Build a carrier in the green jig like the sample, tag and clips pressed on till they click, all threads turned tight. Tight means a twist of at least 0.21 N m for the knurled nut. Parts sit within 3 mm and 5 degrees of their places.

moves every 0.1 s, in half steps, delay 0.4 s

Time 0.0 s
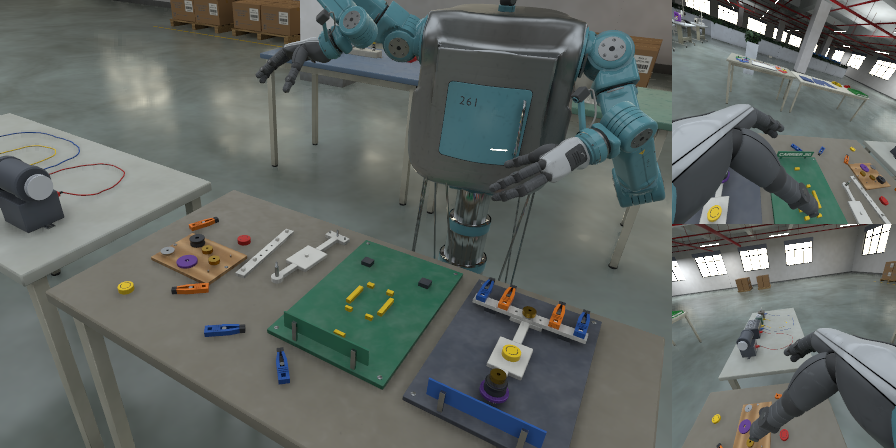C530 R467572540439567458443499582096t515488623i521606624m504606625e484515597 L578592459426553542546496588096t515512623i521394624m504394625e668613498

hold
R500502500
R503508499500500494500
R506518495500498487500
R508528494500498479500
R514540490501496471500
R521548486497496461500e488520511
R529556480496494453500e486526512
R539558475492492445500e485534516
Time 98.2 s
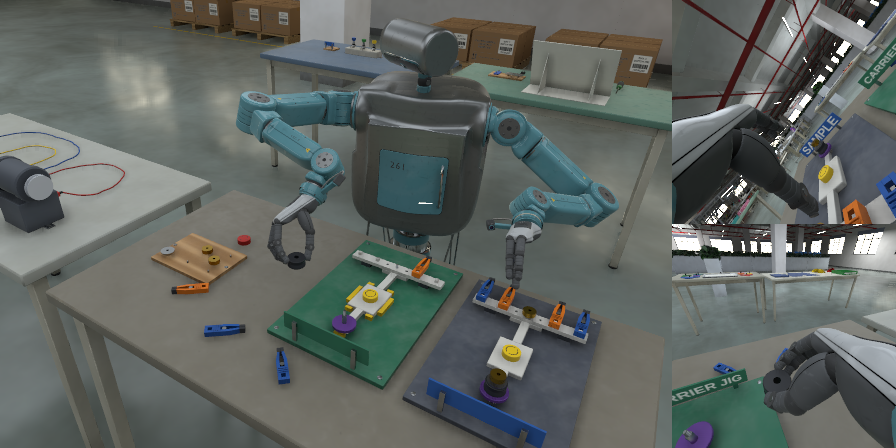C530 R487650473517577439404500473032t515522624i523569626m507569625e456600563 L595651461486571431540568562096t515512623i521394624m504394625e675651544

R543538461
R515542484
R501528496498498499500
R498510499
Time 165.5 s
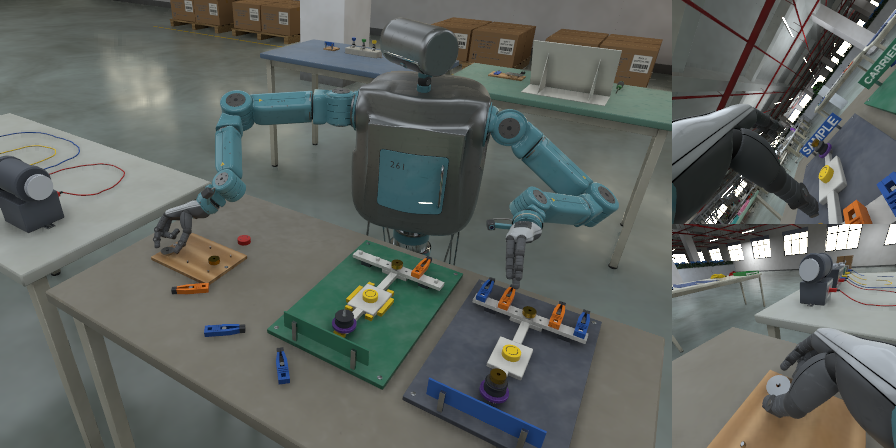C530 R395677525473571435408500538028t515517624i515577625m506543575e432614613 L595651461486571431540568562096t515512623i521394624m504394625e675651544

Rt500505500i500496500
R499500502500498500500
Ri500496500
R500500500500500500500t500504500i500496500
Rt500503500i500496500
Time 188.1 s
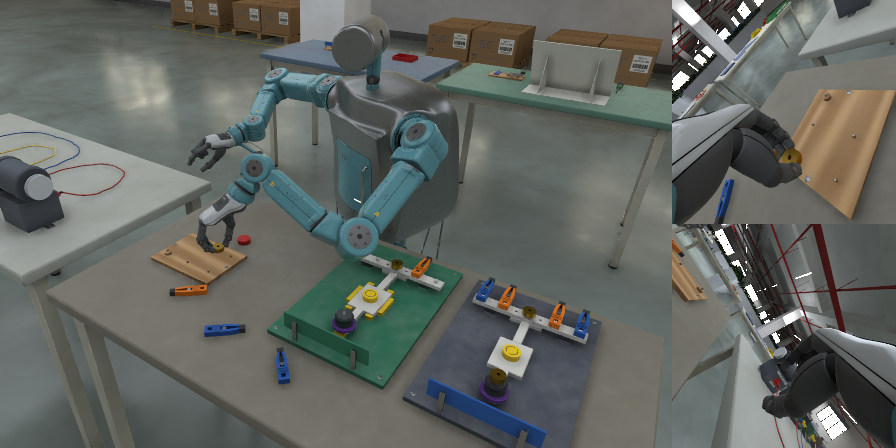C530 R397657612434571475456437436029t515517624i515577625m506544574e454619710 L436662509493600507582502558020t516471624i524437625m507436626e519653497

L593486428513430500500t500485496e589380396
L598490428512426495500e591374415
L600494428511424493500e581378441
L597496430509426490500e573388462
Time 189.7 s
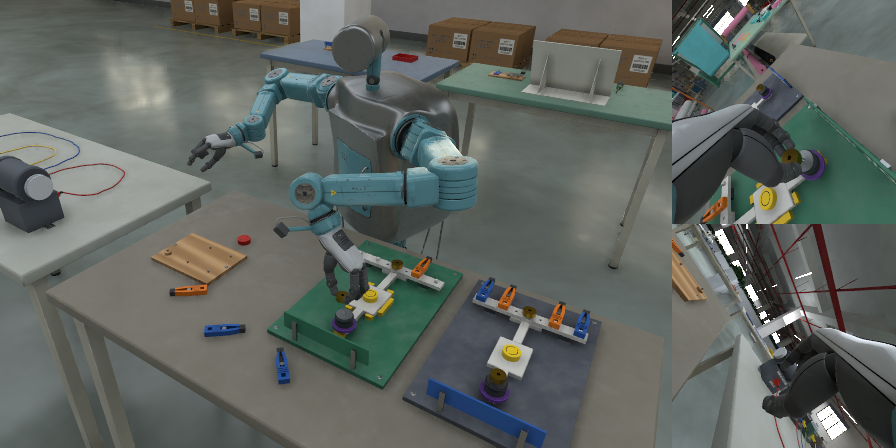C530 R397657612434571475456437436029t515517624i515577625m506544574e454619710 L508659455498600501416498554019t516471624i524437625m506437625e558601471

L500498500
L499500497499502497500
L497502495497502497500
L499506497t499485495i499504499
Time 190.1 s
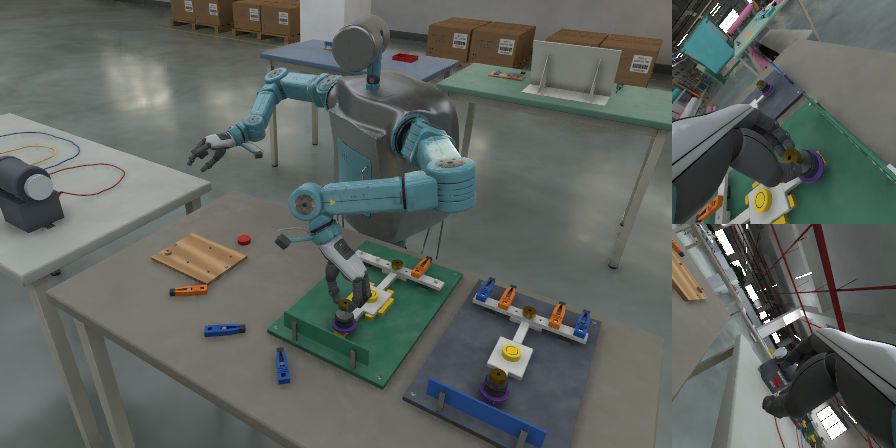C530 R397657612434571475456437436029t515517624i515577625m506544574e454619710 L508662455499600500416499554019t516471624i524437625m506437625e558602470

L500508500
L500510500
L500510500
hold
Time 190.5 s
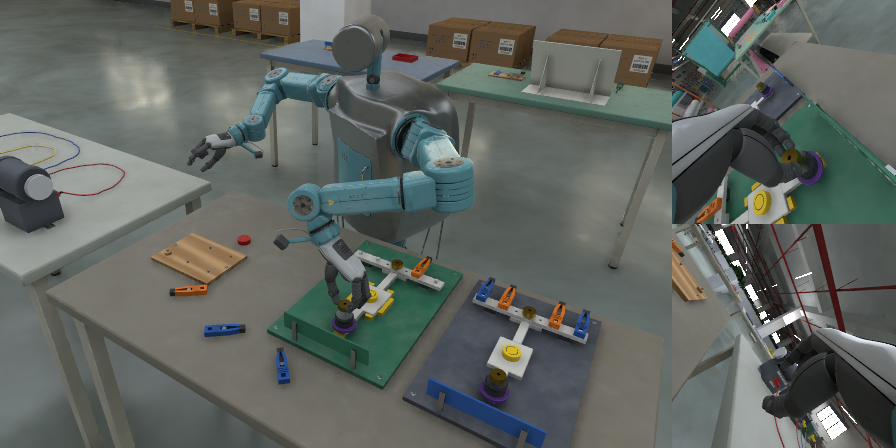C530 R397657612434571475456437436029t515517624i515577625m506544574e454619710 L508662454500600499416501555019t516471624i524437625m506437625e557602470

L500502500
hold
hold
L501502498502546501500
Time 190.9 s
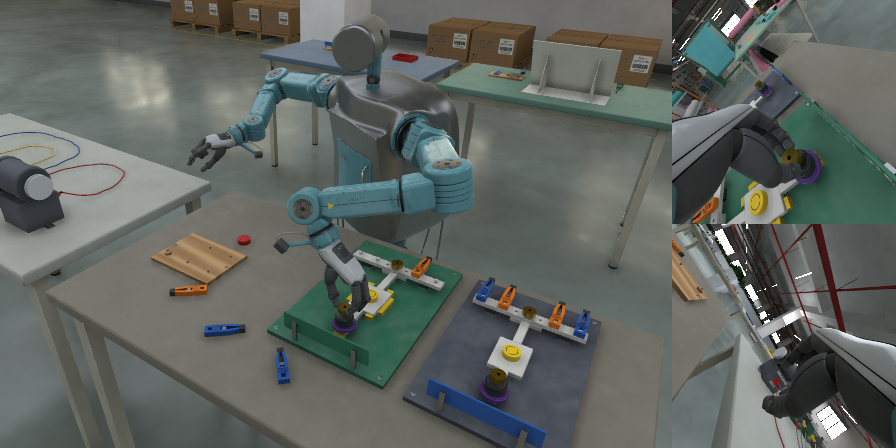C530 R397657612434571475456437436029t515517624i515577625m506544574e454619710 L508664454500600499416501555019t515471624i523437625m506437625e556602470

L503502499502592501500
L502502501502610501500
L502502501500612500500
L502502501500612500500
L503502499500614500500
L503502499500614500500e606548543
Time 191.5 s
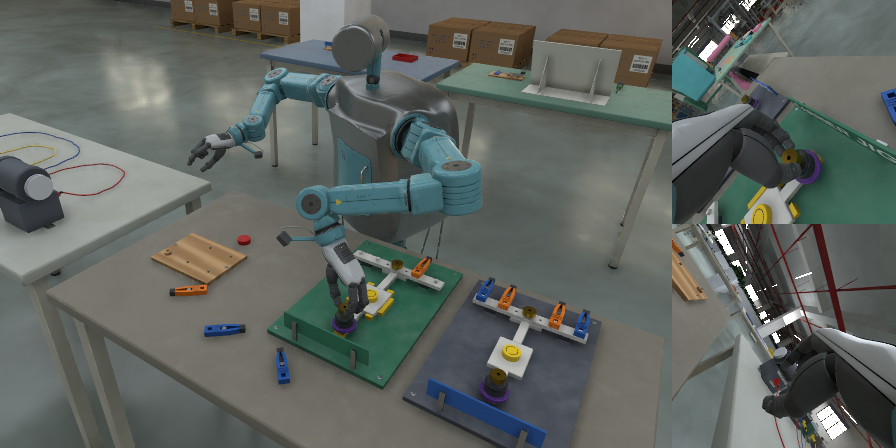C530 R397657612434571475456437436029t515517624i515577625m506544574e454619710 L508664454500600500446500584019t515471624i523437625m506437625e568605471

L504502499500612500500
L503502499500606500500
L503502499500598500500
L503502499501594503500
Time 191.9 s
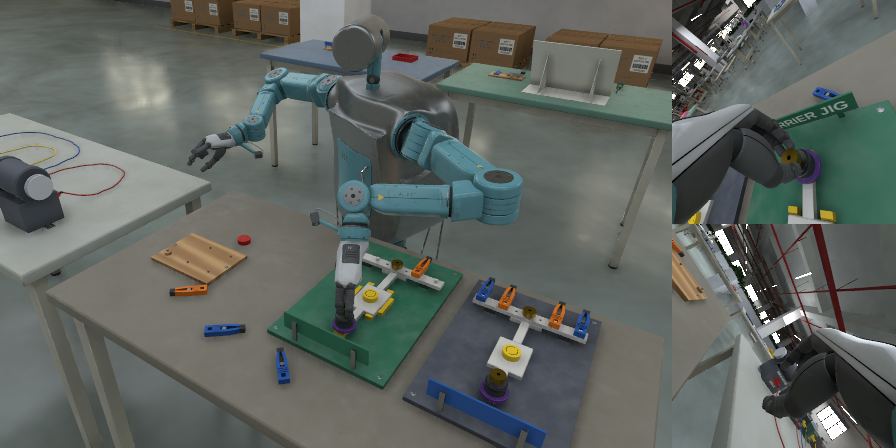C530 R397657612434571475456437436029t515517624i515577625m506544574e454619710 L508664454501600500525500597019t516471624i523437625m506437625e590613477

L503502497501594503500
L503502497500594500500
L501502498500596500500
L501502496502598501500t498486496m500510496
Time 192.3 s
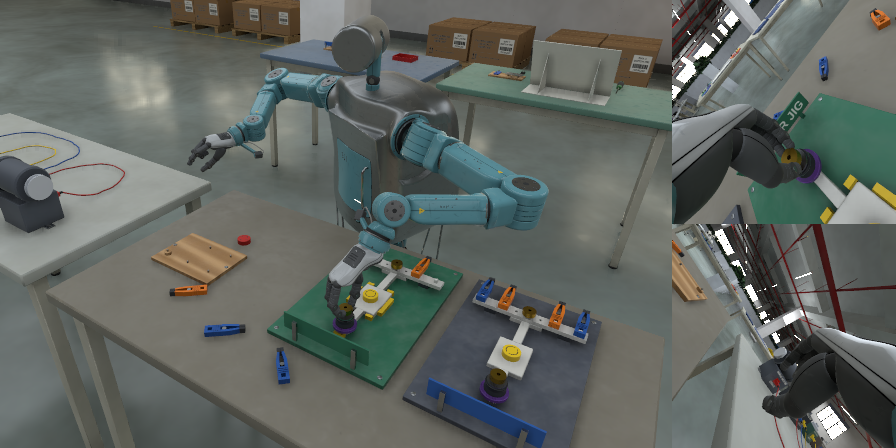C530 R397657612434571475456437436029t515517624i515577625m506544574e454620710 L508664455501600500585499553019t516471624i523437625m506437625e600617483

L501502496502604501500
L501502498500610500500
L499502497500612500500
L499502497500614500500e390470470
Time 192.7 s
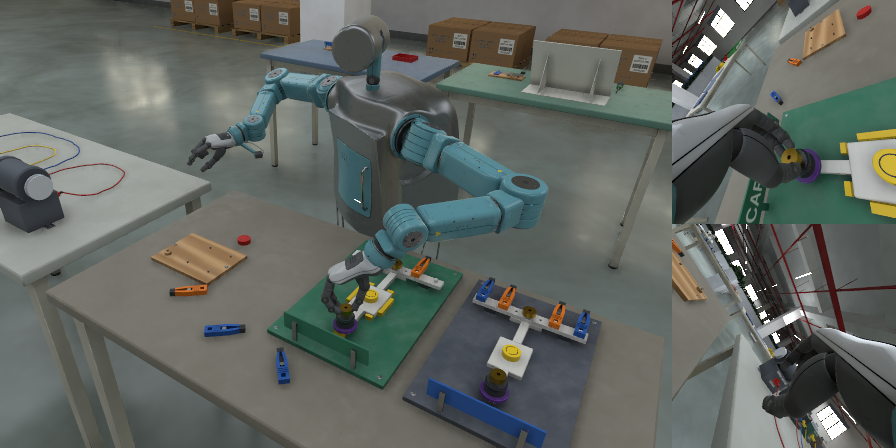C530 R397657612434571475456437436029t515517624i515577625m506544574e454620710 L508664454501600500599499487019t516471624i523437625m506437625e594615479

L499502497500614500500
L498502499500614500500e387478486
L496502499499614497500
L496502499499614497500e411482504
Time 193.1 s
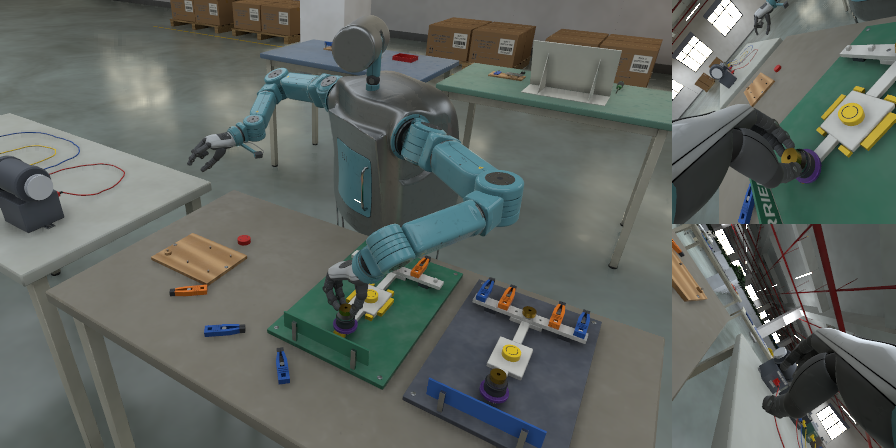C530 R397657612434571475456437436029t515517624i515577625m506544574e454619710 L509664454500600500560500420019t516471624i523437625m506437625e574609472

L497502501500612500500
L498502499500608500500
L498500499501572498500
L497500501501530498500
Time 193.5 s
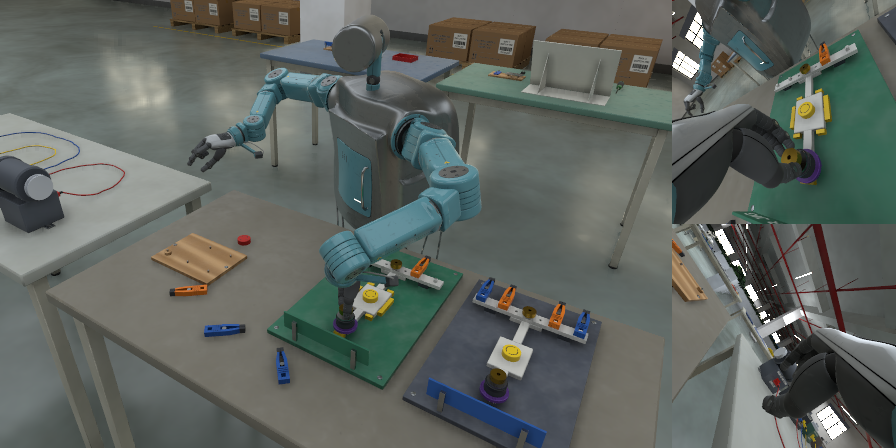C530 R397657612434571475456437436029t515517624i515577625m506544574e454619710 L509664454500600500481500402019t516471624i523437625m506437625e553605470

hold
Lt497485496
L500502500t497488497i500503499m500508496
L499502497497500501500t499495499i500501500m500503499
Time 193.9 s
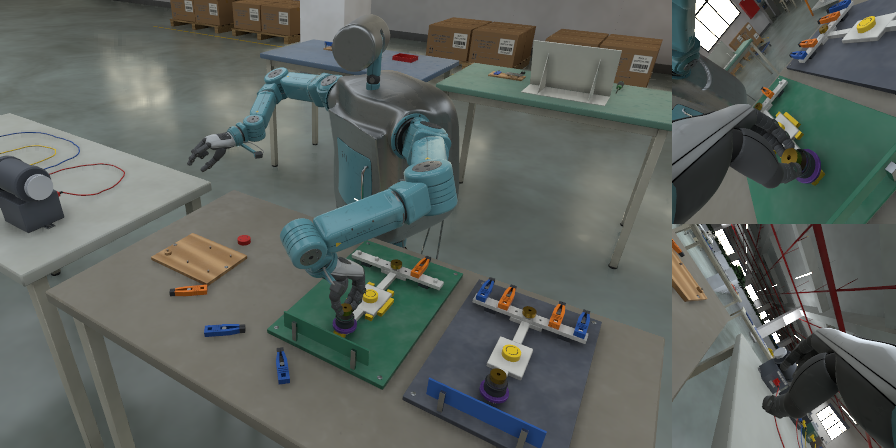C530 R397657612434571475456437436029t515517624i515577625m506544574e454619710 L508664454500600501428501431019t516471624i523437625m506437625e547604471

L499502496497494501500t501500500i500499500m500499500
L499502496497458501500t501501500i500499500m500499500e509496499
L501502498500418500500t501502500i500498500m500499500
L501500498499396502500t500503500i500498500m500499500
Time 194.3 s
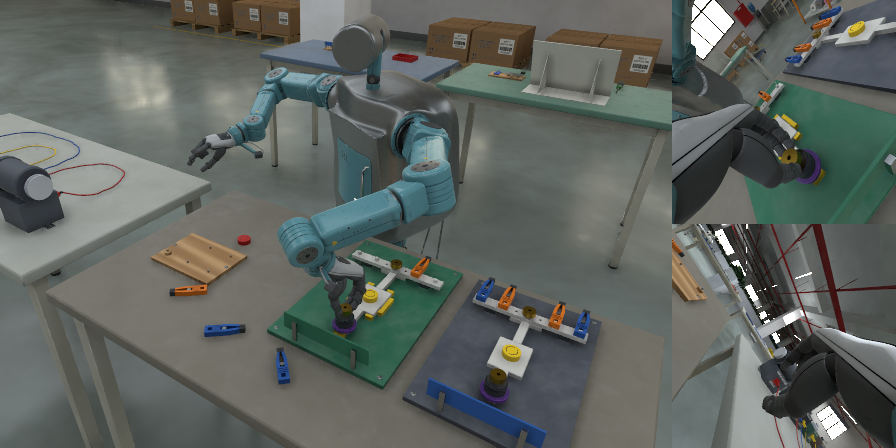C530 R397657612434571475456437436029t515517624i515577625m506544574e454619710 L508664454500600500427501432019t515472624i524438625m506437625e547604471

L501500498499390502500t500504500i500496500m500498500
L501500498501388503500i499496500m500498499e582508498
L501500498501388503500
L500498500501388503500i500499500
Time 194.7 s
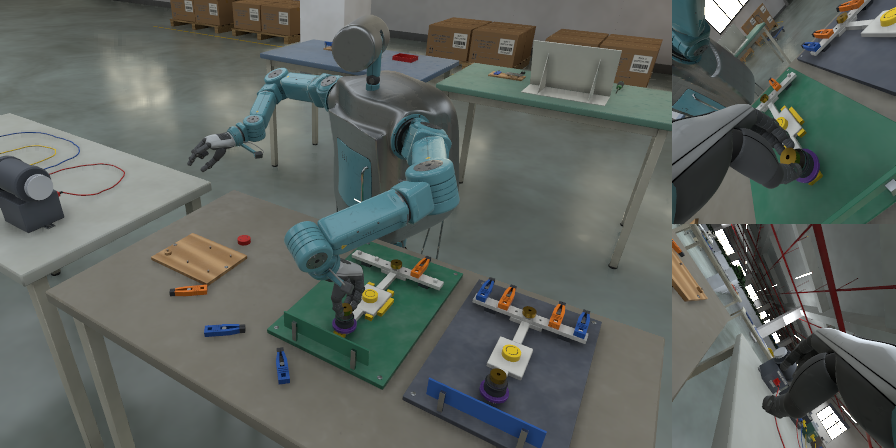C530 R397657612434571475456437436029t515517624i515577625m506544574e454620710 L508665454500600499458499409024t516473624i524435625m506433626e553605470

L502498501501388503500i500501500
L502498501501390503500
L500498500501390503500m500499500
L500498500501394503500
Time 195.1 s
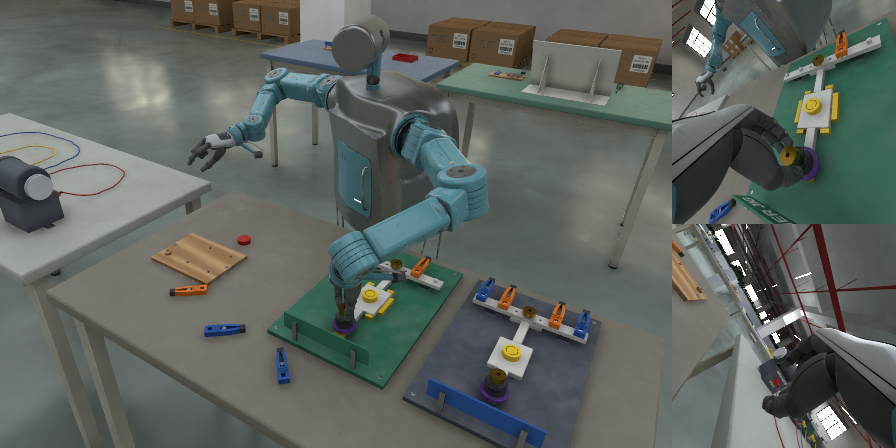C530 R397657612434571475456437436029t515517624i515577625m506544574e454619710 L508665454500600498537498407031t515476624i523430625m506431625e572607471

L502500501501398503500e568530538
L501500503501402503500
L499498502501406503500e531516522
L500500500499408502500
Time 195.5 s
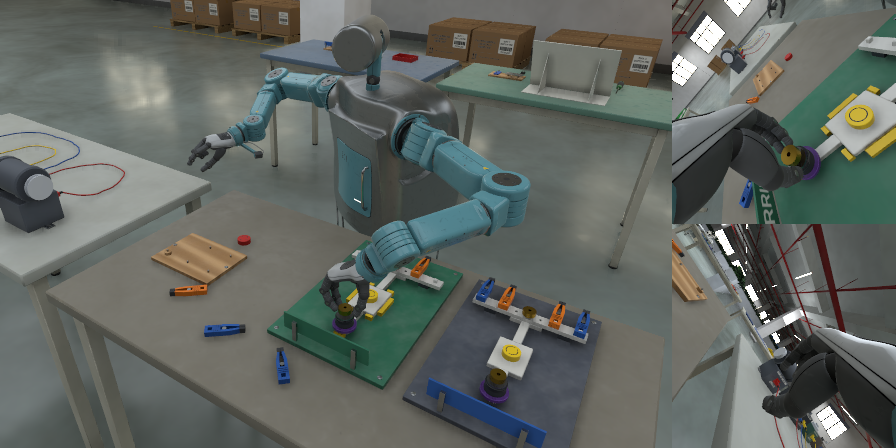C530 R397657612434571475456437436029t515517624i515577625m506544574e454619710 L509665454501600499593499463031t515476624i523431625m506430625e593614478

L500500500500408500500
L498500499500406500500i500499500
L496500499499400502500
L498500499499394502500
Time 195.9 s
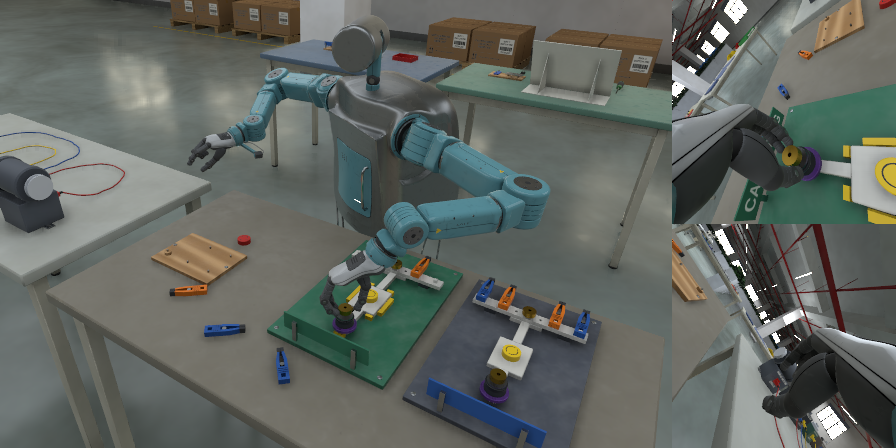C530 R397657612434571475456437436029t515517624i515577625m506544574e454619710 L509664454500600499595500532031t515476624i523431625m506430625e600617483

L498500499499390502500
L498500499500388500500i500499500
L499500497500388500500e392464464
L501500498500390500500
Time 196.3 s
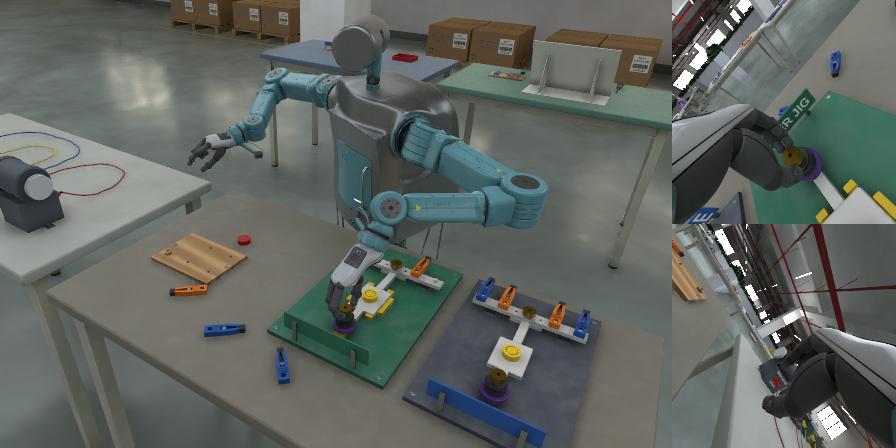C530 R397657612434571475456437436029t515517624i515577625m506544574e454619710 L508665454500600500551500586031t515476624i523431625m506430625e593614478

L501500498500390500500
L499502502502394501500e413484492
L497500501500430500500
L498498499500472500500
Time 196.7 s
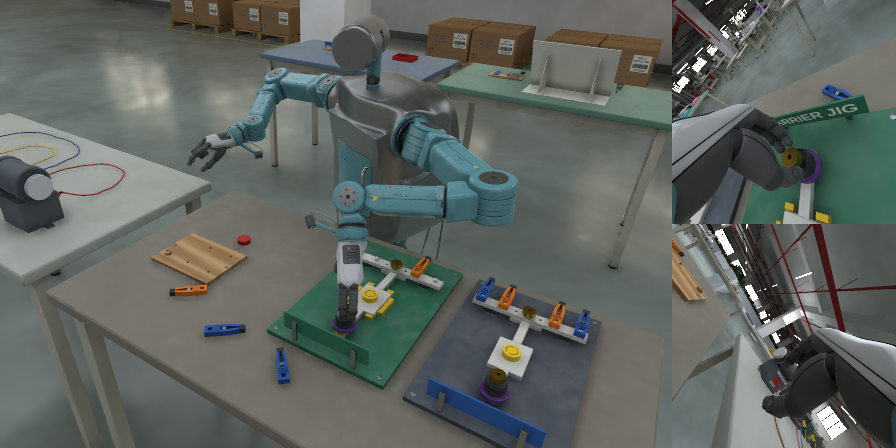C530 R397657612434571475456437436029t515517624i515577625m506544574e454619710 L508664454499600499472501596031t515476624i523430625m506430625e571607471

hold
L502500501501500498500
L500500500
hold
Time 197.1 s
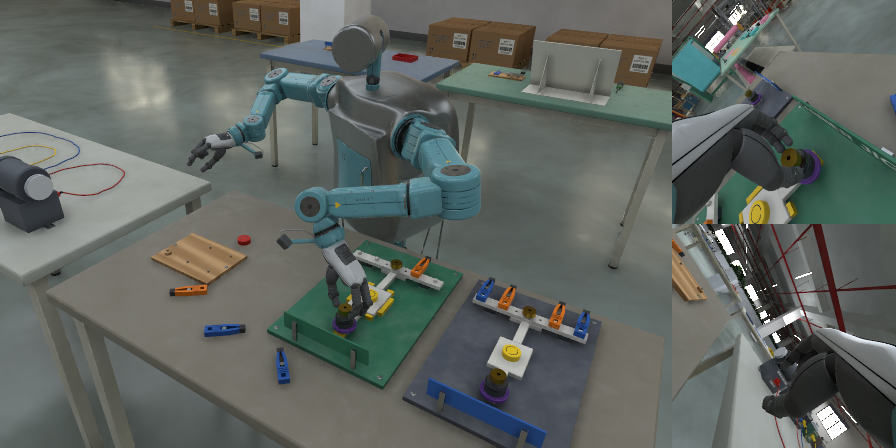C530 R397657612434571475456437436029t515517624i515577625m506544574e454620710 L508664454500600499422500563032t515477624i523430625m506430625e559605470

Lt500498500i500501500m500501500
L499500502t500495500i500507500m500507500
L499500504502502501500i500509500m500509500
Lt500496500i500504500m500504500
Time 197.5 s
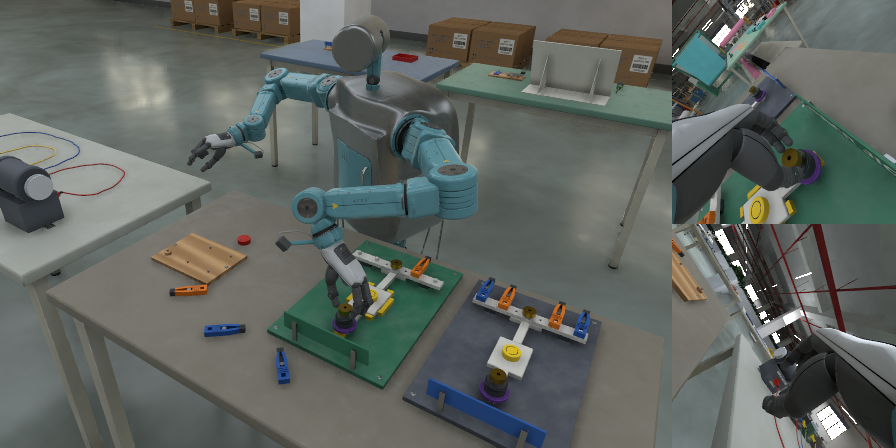C530 R397657612434571475456437436029t515517624i515577625m506544574e454619710 L508664454500600499422501562032t515477624i523430625m506430625e559605470

L500500500499502502500t500499500i500502500m500499500
Lt500495499m500501499
L500500500500506500500t500490497i499505498m500505498
L500500500500540500500t501487497i499506498m500506498
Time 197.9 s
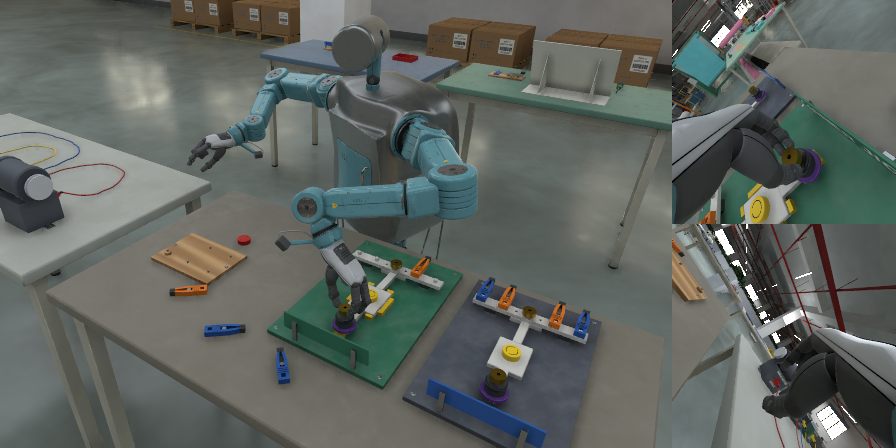C530 R397657612434571475456437436029t515517624i515577625m506544574e454619710 L508664454500600500422500563022t516473624i524436626m506436625e559605470

L502500501500580500500t500491498i499505499m500505499
L502498501500602500500t500491498i500505499m500505499
L502500501500608500500t500489497i500506498m500506498
L500500500500610500500t499488497i499507498
